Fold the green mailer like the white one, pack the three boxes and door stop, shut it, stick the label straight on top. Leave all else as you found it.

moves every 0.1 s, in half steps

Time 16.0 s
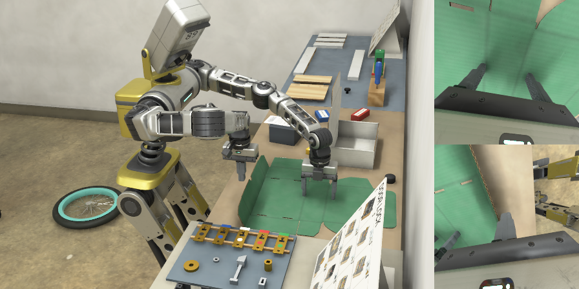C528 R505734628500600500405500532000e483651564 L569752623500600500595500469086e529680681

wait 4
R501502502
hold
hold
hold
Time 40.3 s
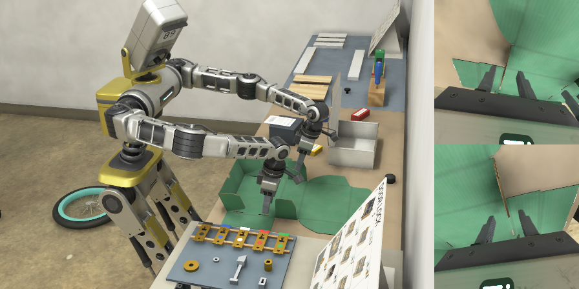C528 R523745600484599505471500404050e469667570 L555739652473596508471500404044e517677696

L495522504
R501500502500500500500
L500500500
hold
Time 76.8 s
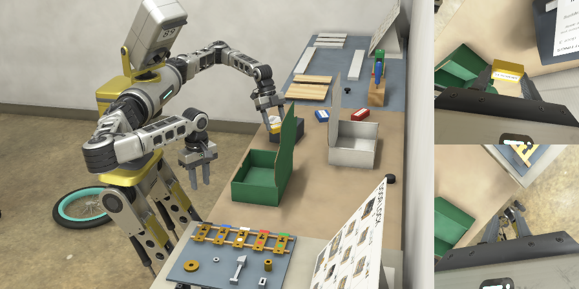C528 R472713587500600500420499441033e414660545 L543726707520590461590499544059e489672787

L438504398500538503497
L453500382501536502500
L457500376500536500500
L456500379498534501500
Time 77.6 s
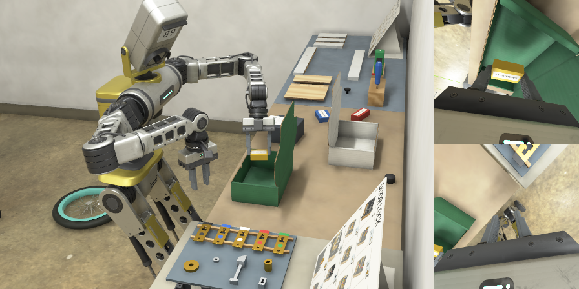C528 R472713587499600500420499441033e414660545 L521727656496590457600500491059e518675751

L458500381499536498500
L462514395498530501500
L473544426498520501500
L486570459499512498500
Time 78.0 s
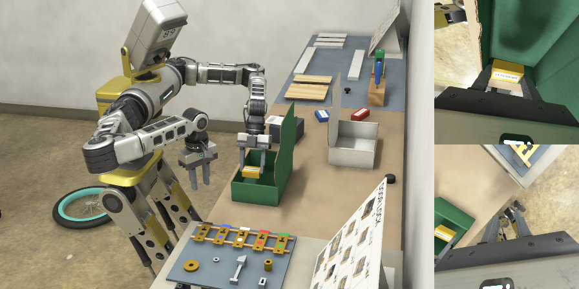C528 R472713587500600500420499441033e414660545 L513731634486590459595500470059e522679729

L495582485
L499580498
L501564502e494524500
L501542502500500500500
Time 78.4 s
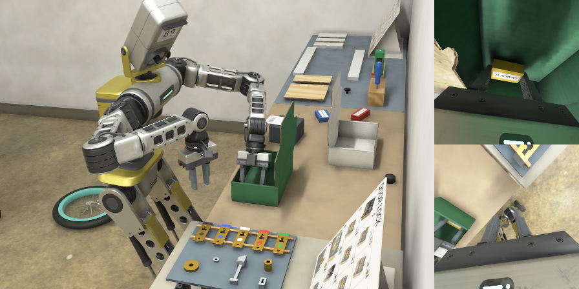C528 R472713587500600500420499441033e414660545 L513749632486590459595500467059e521687726

hold
hold
L501502502500500500512
hold
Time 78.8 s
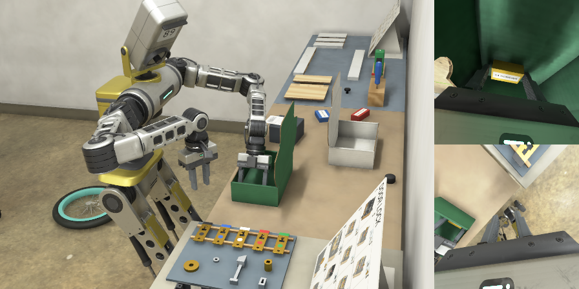C528 R472713587500600500420499441033e414660545 L513750632486590459594500467071e520688726

hold
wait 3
L500494500
L501458504
L504416510
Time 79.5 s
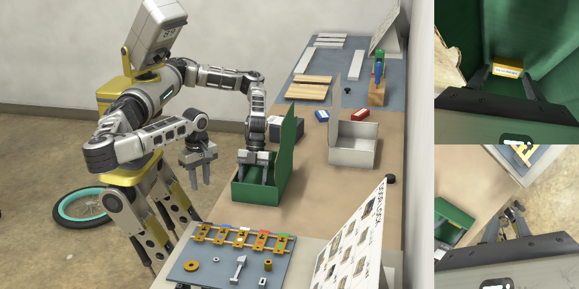C528 R472713587499600500420499441033e414660545 L513744633486590459595500467071e521686727

L515404527500494500500
L526418546500484500504
L546452574500472500500
L561482598500462500508
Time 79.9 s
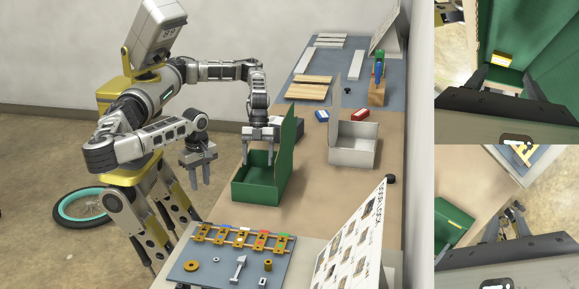C528 R472713587500600500420499441033e414660545 L521729646493590457598499483079e521677738

L570496609501458502500
L571498610501456502503
L570500611500456500500e458488592
L570500611500456500503e454488585
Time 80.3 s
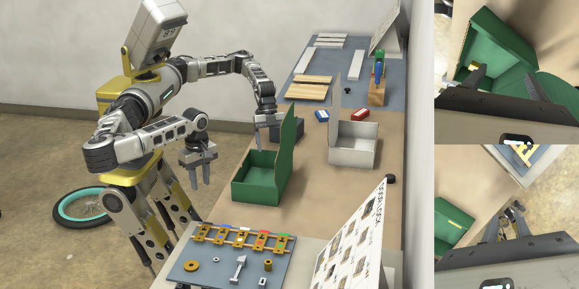C528 R472713587500600500420499441033e414660545 L534729667505590457599500512082e513675761

L570498611500456500500e452486576
L570498611500456500504
L571498613500456500500
L571498613502456499503
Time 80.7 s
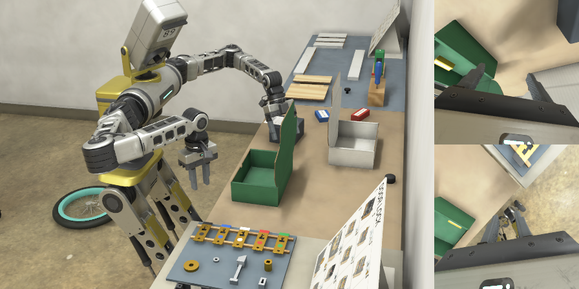C528 R472713587500600500420499441033e414660545 L552728695521590461588500548092e503673776

L568498613502456499500
L568498613500456500503
L570498614500456500500
L570498614500456500504
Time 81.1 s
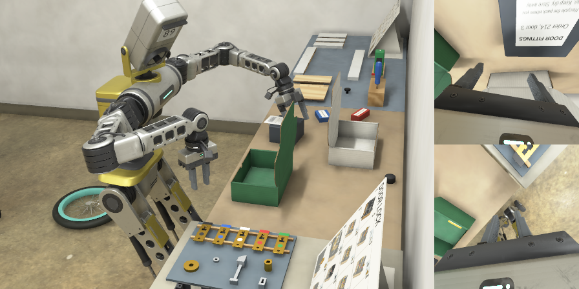C528 R472713587500600500420499441033e414660545 L565727717531590469570500571095e495672783

L568498616502456499500
L568496616502456499503
L568496616500456500500e506494498
L567498614500456500503e513494491
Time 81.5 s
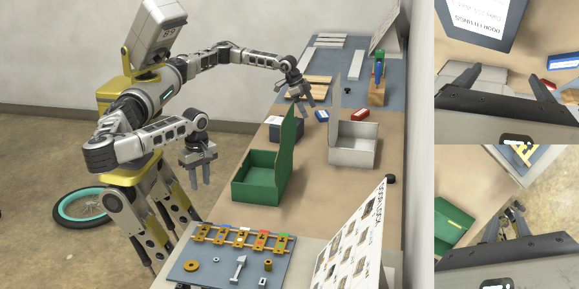C528 R472713587500600500420499441033e414660545 L582727746540590483538500592105e494672784

L567496614502456499500
L567498614502456499503
L563498609502458499500
L559500602502462499500
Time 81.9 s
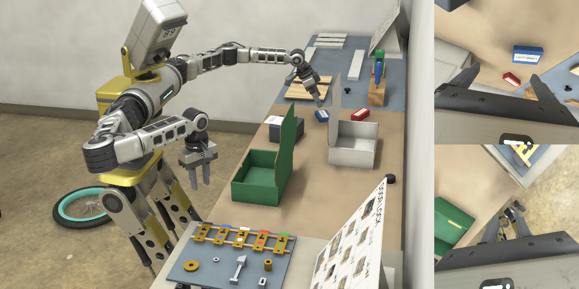C528 R472713587500600500420499441033e414660545 L595726768544590495510500599108e499672779

L550520586502468499500
L539552564500474500500
L524552537500484500500
L512528514
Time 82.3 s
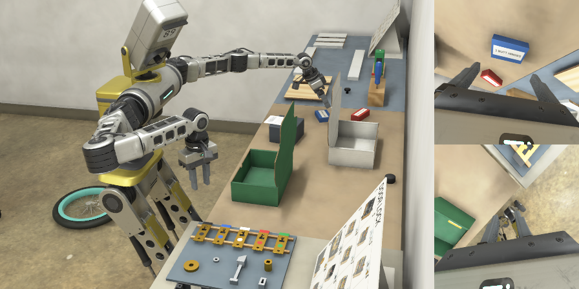C528 R472713587500600500420499441033e414660545 L603735783543590504490500600108e508676768

hold
hold
hold
hold
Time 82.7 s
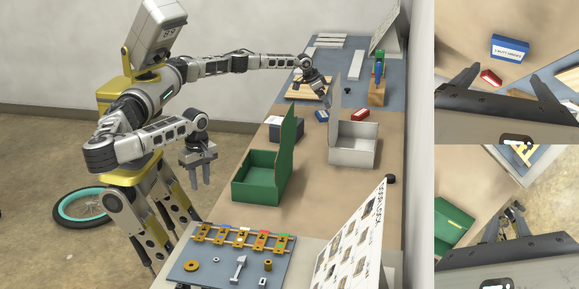C528 R472713587500600500420499441033e414660545 L603735783544590504491500600108e509677767

L496536495
L493570492502502499500
L496574493
L498558494500502500500
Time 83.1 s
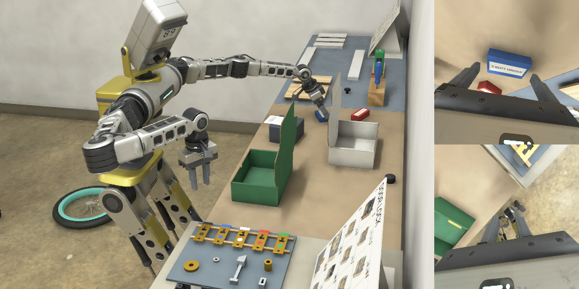C528 R472713587499600500420499441033e414660545 L603746782544590504492499600108e509682766

L497532497
hold
L500500500
L500500500500500500497
hold
L500500500500500500497
L500500500500500500497
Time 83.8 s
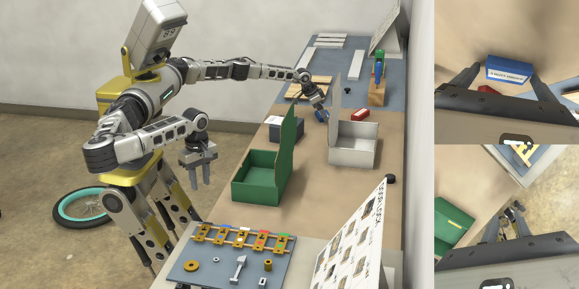C528 R472713587500600500420499441033e414660545 L602750782544590504492500600108e509684765

hold
L500500500500500500497
L500500500500500500497
hold
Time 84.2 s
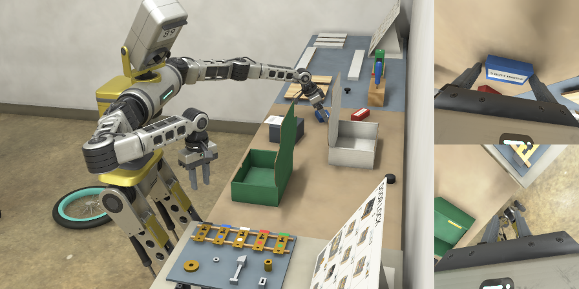C528 R472713587500600500420499441033e414660545 L602750782544590504492500600102e510684765

L500500500500500500497
hold
L500500500500500500497
hold
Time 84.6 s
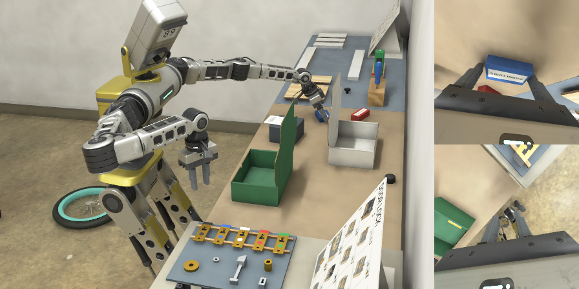C528 R472713587500600500420499441033e414660545 L602750782544590504492500600096e509684765

L500500500500500500497
hold
L500500500500500500497
hold
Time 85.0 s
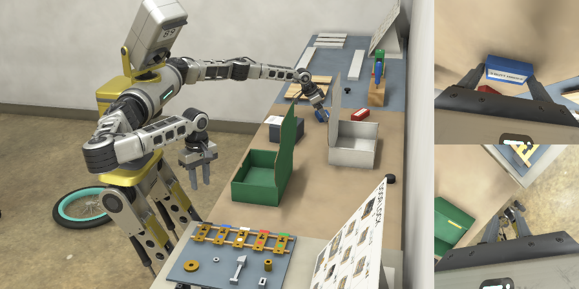C528 R472713587500600500420499441033e414660545 L602750782544590504492500600090e509684765

L500500500500500500497
hold
L500500500500500500497
hold
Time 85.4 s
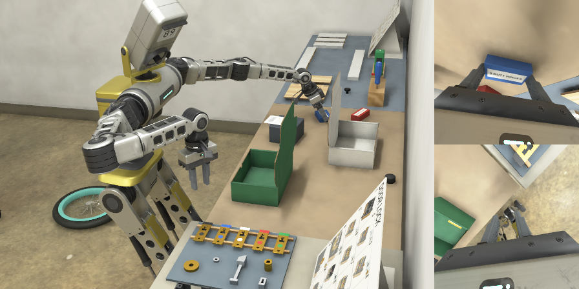C528 R472713587500600500420499441033e414660545 L602750782544590504492500600085e510684765

L500500500500500500497
hold
L500500500500500500497
L500500500500500500497
L500500500500500500497
L500500500500500500497
L500500500500500500497
L500492500500500500497
L502454499500500500497
L500410497500500500497
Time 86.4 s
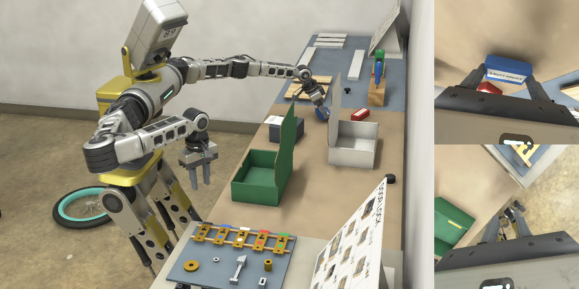C528 R472713587499600500420499441033e414660545 L603744781544590504492499600084e509682766

L491390487500506500497
L481402469500514500497
L463438436500530500497
L447472405500544500497
